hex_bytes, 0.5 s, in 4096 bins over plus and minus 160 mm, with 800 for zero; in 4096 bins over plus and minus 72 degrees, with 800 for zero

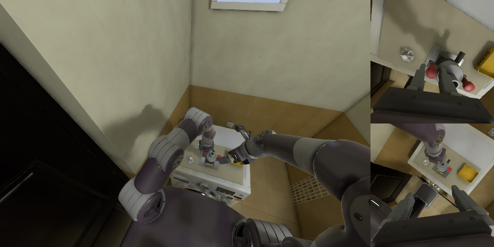R 206 519 274, -22 93 30, 87 5 49, 94. L 140 791 444, 0 100 0, 100 0 -6, 35. Base. Camera 915, 0 74 68, 100 0 0

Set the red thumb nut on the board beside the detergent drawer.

8008008008008008000007F47FA805800802809FFF800800800
